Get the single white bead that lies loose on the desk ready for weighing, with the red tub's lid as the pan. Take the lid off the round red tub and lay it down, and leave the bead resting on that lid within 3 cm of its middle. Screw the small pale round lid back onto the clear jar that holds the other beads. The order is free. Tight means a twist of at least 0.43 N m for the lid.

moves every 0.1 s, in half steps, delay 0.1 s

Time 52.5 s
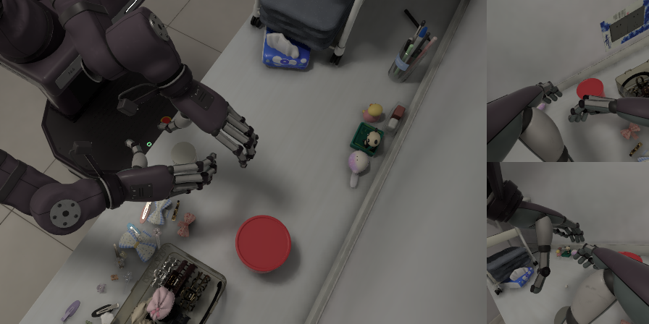C568 R467677334523558578597491477114t516453622i521633623m504633624r488630622l469630604e360601333 L483670332495599489409500542114t516548620i521366623m504367624r487366619l469367600e410592424

R502498499497502499500t499502501i500496504m500495504r500498503l501498502 L502500503497502499500t499497503i500507505m500506505r500506505l501505505
R523498476489508492500t500504504r500496504l501496504 L518506504486506496500t499490509i500509508m500508507r500508507l501507507
R546498451478516485500i500496504m500495504 L534514504471512493500t500495503i500503501m500501500r500505505l501505505
R566498433470522480500t500503503i500497503m500498502r500498501l500498502e500532479 L546522504463516491500t501500500i500503503m500504503r500503503
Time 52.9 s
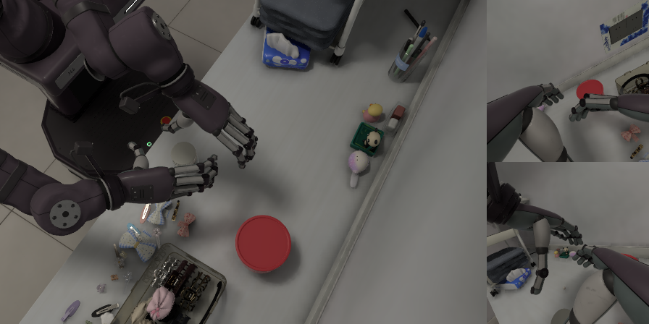C568 R469677331527560576596488475114t515455624i521629627m504629628r488629624l470629605e360601333 L485671332496599485410503544114t515542626i521373629m504373629r487372624l470372605e410592424

R572498428467526477500t500502501 L551524506457520490500t500496503i500503502r500504503l501504504
R572500425467528477500t500501500i500499500 L553524505457520490500t500496503i499508504m500505503
R574500424467528477500t500501500i500497501m500498501 L553524505455520489500t499501499i500504503m500504503
R574502424467528477500i499500500m500499500e492582461 L553524505455518489500t500499501
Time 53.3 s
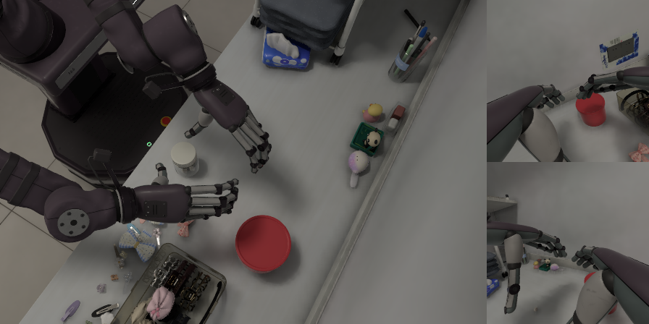C568 R482678318545567559589471466114t515457625i521627629m504627629r488628624l470628606e360607329 L493675331499593462416519551114t515539628i521378631m504376630r487376628l470376609e414590426

R575502426467528477500i500500501e486606455 L553526505456518491500t500498502
R568502429469526481500i500501500m500501500e483624454 L551526501459516493500
R561502438471524484500e487644457 L547524499463514496500t500497502i500504502m500502501
R559502442471522489500 L546526492464514502500t500502499i500501500m500500501e592540496
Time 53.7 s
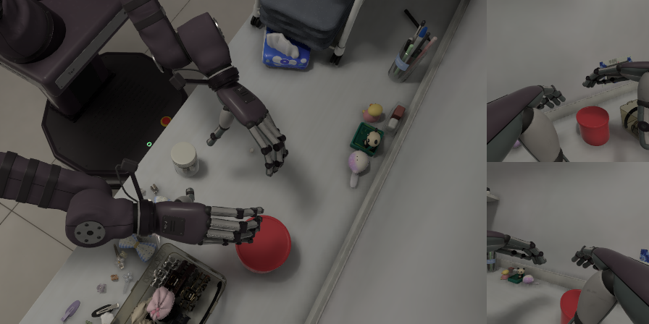C568 R497679303561570536578452460114t515458626i521627629m504627629r488628624l470628606e358627321 L504679329498579439424538552114t515537630i521378633m504378633r487377628l471377610e431592427

R561502441469522497500 L550534483465512511500t500500501
R562502440468524509500 L557540475464508522500t500501500i500498499m500499500
R555504451472522523500 L557544466468504532500t500499501
R544504468477518533500 L553542459474500540500t500499500
